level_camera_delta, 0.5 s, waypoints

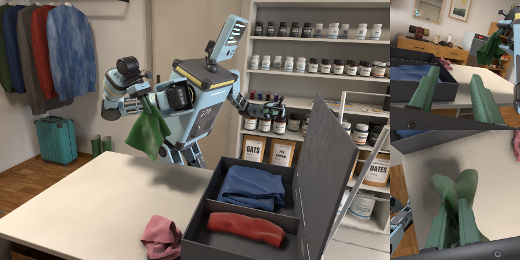R -183 309 1060, 45 88 -17, -33 -1 -94, 11. L 444 403 1431, -60 -14 -79, -80 -1 60, 40. Base. Camera 1467, 1 35 94, 100 -4 0

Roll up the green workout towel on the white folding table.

R484491519499499498496 L500500500 B500500500
